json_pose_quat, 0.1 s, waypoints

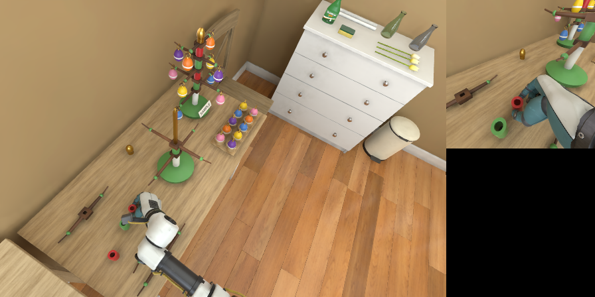R 626 -367 31, 49 28 -82, 50 -87 0, 13, tips 15 25 124, 15 63 125, 6 44 73, -10 40 65, -21 39 59. Base. Camera 342 -233 904, 14 -52 -84, -86 -49 16
{"arm": {"position": [0.626, -0.367, 0.031], "rotation": [0.077, -0.923, -0.247, -0.286], "gripper": 0.013, "thumb": [0.015, 0.025, 0.124], "index": [0.015, 0.063, 0.125], "middle": [0.006, 0.044, 0.073], "ring": [-0.010, 0.040, 0.065], "little": [-0.021, 0.039, 0.059]}, "base": [0.000, 0.000, 0.000]}

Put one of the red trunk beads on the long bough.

{"arm": {"position": [0.626, -0.367, 0.038], "rotation": [0.075, -0.923, -0.242, -0.289], "gripper": 0.000, "thumb": [0.016, 0.038, 0.122], "index": [0.017, 0.052, 0.122], "middle": [0.006, 0.043, 0.071], "ring": [-0.010, 0.040, 0.063], "little": [-0.021, 0.039, 0.058]}}
